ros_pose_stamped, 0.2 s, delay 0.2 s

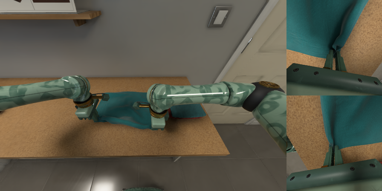R 410 -54 835, 0 2 -100, 100 0 0, 5. L 454 242 836, -1 0 -100, -100 -1 1, 9. Base. Head 0 46. Camera 194 0 1267, 70 0 -72, 0 -100 0
right_pose: {position: {x: 0.4100, y: -0.0535, z: 0.8348}, orientation: {x: -0.708, y: -0.707, z: -0.008, w: 0.006}}
right_gripper: {position: 0.0050}
left_pose: {position: {x: 0.4536, y: 0.2421, z: 0.8358}, orientation: {x: 0.711, y: -0.703, z: -0.002, w: 0.002}}
left_gripper: {position: 0.0090}
base: {forward: 0.0000, left: 0.0000, turn_left: 0.000}
head: {pan: 0.001, tilt: 0.799}

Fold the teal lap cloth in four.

right_pose: {position: {x: 0.4059, y: -0.0542, z: 0.8329}, orientation: {x: -0.708, y: -0.706, z: -0.008, w: 0.006}}
right_gripper: {position: 0.0153}
left_pose: {position: {x: 0.4434, y: 0.2422, z: 0.8354}, orientation: {x: 0.711, y: -0.703, z: -0.003, w: 0.002}}
left_gripper: {position: 0.0311}
base: {forward: 0.0000, left: -0.0001, turn_left: 0.000}
